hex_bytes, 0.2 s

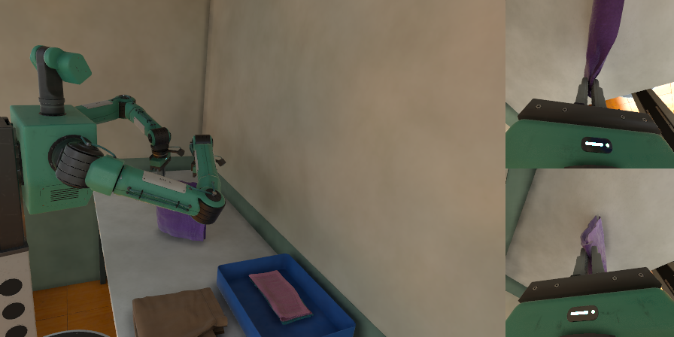R -158 607 1475, 3 98 18, -18 18 -97, 8. L -343 608 1511, 3 99 17, -19 17 -97, 8. Base. Camera 889, 3 32 95, 99 -11 0

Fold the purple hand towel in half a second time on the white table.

80579A88E7ED807800F688067A08937E77F180AF36800800800
